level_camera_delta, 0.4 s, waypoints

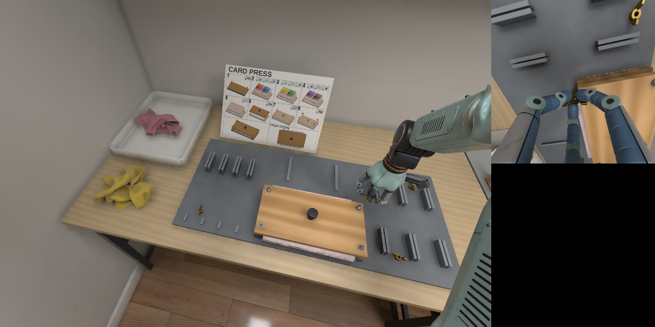R 393 628 365, 0 100 0, -81 0 -58, 12, tips 0 -11 147, 12 7 147, -14 8 147. Base. Camera 738, 0 79 61, 100 0 0

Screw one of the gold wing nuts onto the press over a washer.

R474490477499460501488t500506496i490496495m509495495
